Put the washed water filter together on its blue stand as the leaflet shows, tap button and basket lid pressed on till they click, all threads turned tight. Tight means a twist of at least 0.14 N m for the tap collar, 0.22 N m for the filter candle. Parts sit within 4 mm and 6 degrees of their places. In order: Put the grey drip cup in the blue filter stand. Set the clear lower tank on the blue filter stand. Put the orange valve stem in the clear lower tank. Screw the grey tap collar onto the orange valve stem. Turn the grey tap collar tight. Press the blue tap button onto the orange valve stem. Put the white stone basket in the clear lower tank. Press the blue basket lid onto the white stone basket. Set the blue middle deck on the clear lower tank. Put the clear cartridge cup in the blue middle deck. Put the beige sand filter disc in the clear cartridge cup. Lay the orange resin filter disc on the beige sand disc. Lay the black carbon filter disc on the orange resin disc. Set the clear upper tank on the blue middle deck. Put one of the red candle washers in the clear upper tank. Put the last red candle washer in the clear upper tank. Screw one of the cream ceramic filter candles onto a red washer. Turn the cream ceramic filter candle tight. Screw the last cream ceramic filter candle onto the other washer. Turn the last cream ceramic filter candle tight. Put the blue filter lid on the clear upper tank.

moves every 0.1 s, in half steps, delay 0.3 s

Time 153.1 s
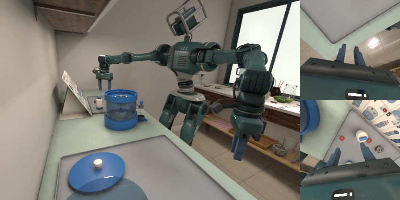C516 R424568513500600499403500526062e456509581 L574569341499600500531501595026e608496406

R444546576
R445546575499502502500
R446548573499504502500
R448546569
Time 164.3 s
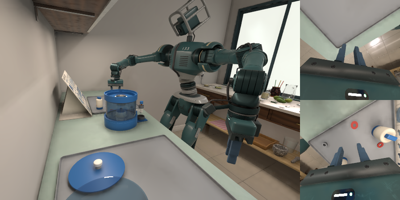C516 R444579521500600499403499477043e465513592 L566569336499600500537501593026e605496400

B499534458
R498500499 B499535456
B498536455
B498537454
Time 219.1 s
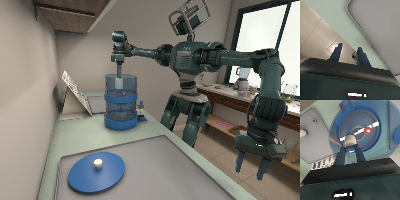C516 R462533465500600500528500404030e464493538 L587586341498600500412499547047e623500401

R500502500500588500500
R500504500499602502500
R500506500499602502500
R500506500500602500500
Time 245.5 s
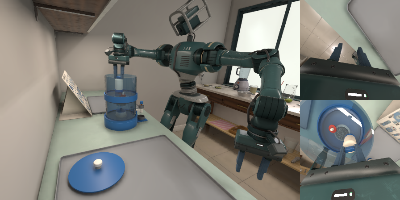C516 R462535465499600499407500538030e464495538 L588586342498600499412499547047e623500401

R500534500503540499500
R500534500501532498500
R500534500501524498500
R500534500503518499500
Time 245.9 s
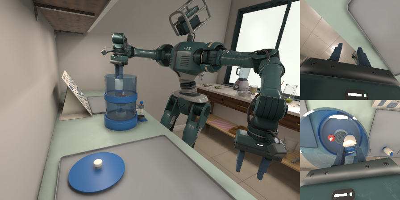C516 R462535465499600499433500574030e464496538 L588586342498600499412499547047e623500401

R500534500503512499500
R500534500503508499500
R500534500503506499500
R499534502503506499500
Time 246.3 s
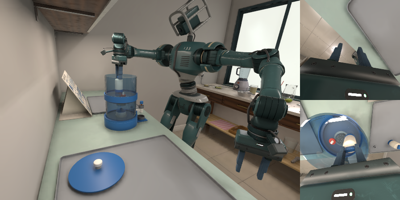C516 R462536465499600499445500584030e464496538 L588586342498600499412499547047e623500401

hold
R500534500503504499500
R500534500503506499500
R500534500503506499500
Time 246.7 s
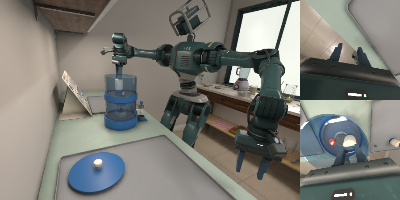C516 R462536465499600499448501586030e464496538 L588586342498600499412499547047e623500401

R500534500503506499500
R496502498500500500500
hold
hold
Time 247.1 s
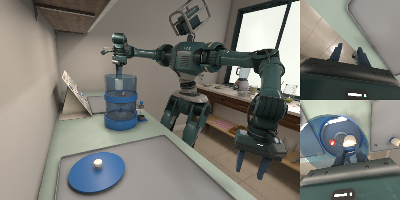C516 R462536465499600499450501587030e464496538 L588585342498600499412499547047e623500401

hold
hold
R500502500500500500512
hold
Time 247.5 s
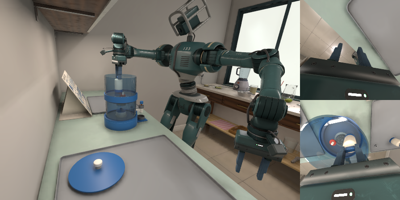C516 R461535464499600499450501587030e464496538 L587586341498600500412499547047e623500401

hold
hold
R500492500
R500472500
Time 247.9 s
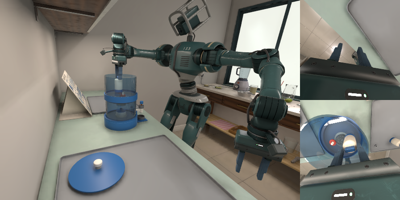C516 R461536464499600499450501587042e464496538 L587586341498600500412499547047e623500401

R501454507500496500500
R499446527501492498500e496452520
R496456553501486498519e486456550
R492482580500478500500e478482577
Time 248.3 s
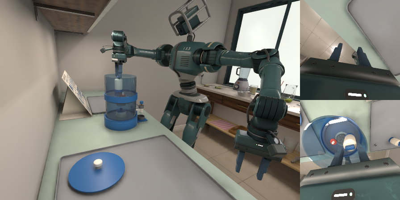C516 R461530465499600499449501586042e464493538 L587586341498600500412499547047e623500401

R490508597501472498500e478490598
R490524602501474498500e483498605
R491534598500474500500
R493548592501472498500
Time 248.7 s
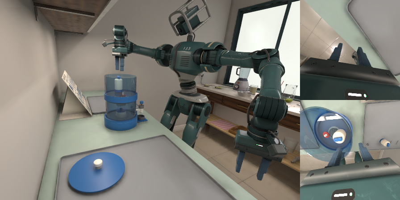C516 R460525478500600499438500579058e461487549 L587586341498600500412499547047e623500401

R492556589501472498500
R491560586500474500500
R492560585502476501500
R494560586503476499500
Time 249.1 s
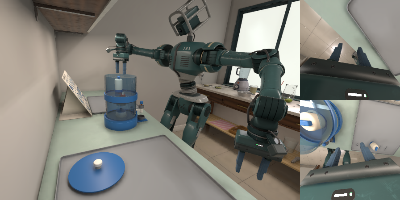C516 R458535502500600499422501562061e459492577 L587586341498600500412499547047e623500401

R493560583501476498500
R492560585500476500500
R494558586500476500500
R492558585500476500500
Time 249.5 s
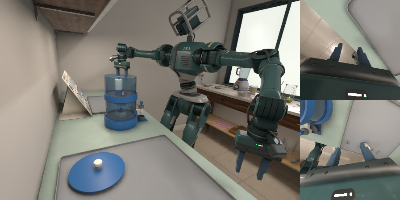C516 R456549521500600500411500546061e463498596 L587586341498600500412499547047e623500401

R492560585500476500500
R493558583500476500500
R493552574500478500500
R495542559500482500500
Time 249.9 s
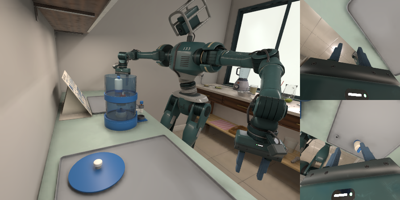C516 R454562540500600499404500529061e473501613 L587586341498600500412499547047e623500401

R495534543500486500500
R498528524
R500522512
R500514504
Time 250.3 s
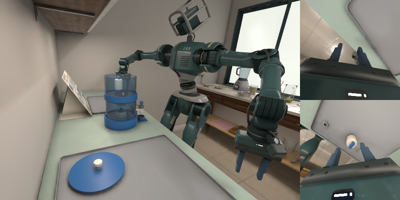C516 R453571553500600499401500516061e479501621 L587586341498600500412499547047e623500401

R500508500
hold
hold
hold
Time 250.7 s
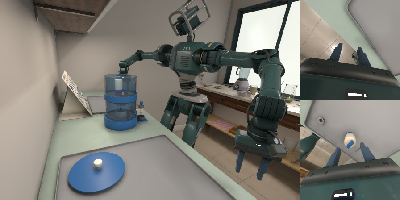C516 R453575555500600499401500514061e481501623 L587586341498600500412499547047e623500401

hold
hold
R498522499
R497546501
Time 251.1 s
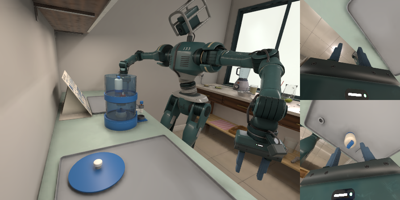C516 R453575555500600499401500514061e481501623 L587586341498600500412499547047e623500401

R497566501
R500576500
R502570501
R500554500
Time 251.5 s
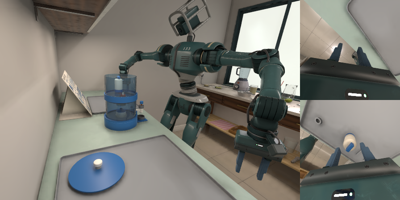C516 R453584555500600499401500514061e479503621 L587586341498600500412499547047e623500401

R500538500
R500524500
R500510500
R500502500
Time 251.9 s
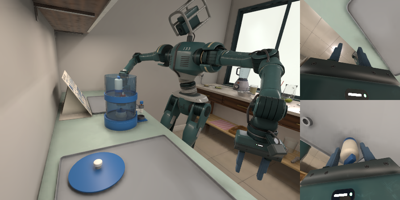C516 R453596555500600499401500514061e477506618 L587586341498600500412499547047e623500401

hold
R500500500500500500460
R500500500500500500460
R500500500500500500460
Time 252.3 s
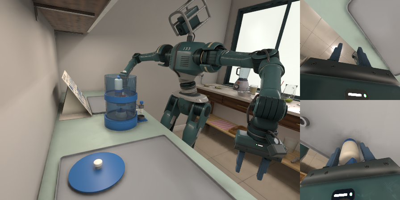C516 R453599555500600499401500514061e476507617 L587586341498600500412499547047e623500401

R500500500500500500460
R500500500500500500490
R500500500500500500490
R500500500500500500490
